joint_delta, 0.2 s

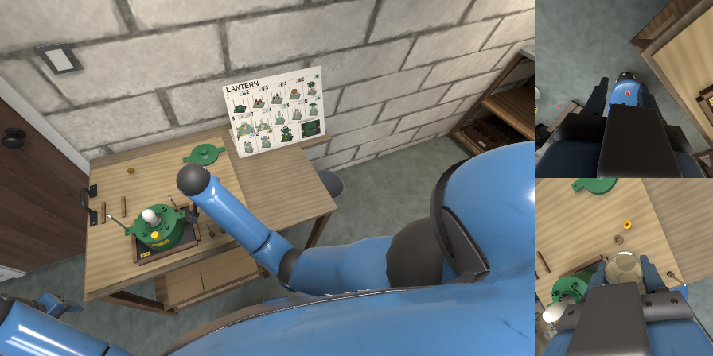R joints -34 17 106 -16 -101 45, 531 15 166, 44 -3 -90, -28 -96 -10, 57. L joints 45 -2 117 0 -111 -8, 327 462 83, 6 6 -100, 60 -80 -1, 54. Torso joints 721. Base. Camera 96 -26 815, 52 -20 -83, -36 -93 0

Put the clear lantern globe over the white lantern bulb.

R485573476526472415492 B500500500
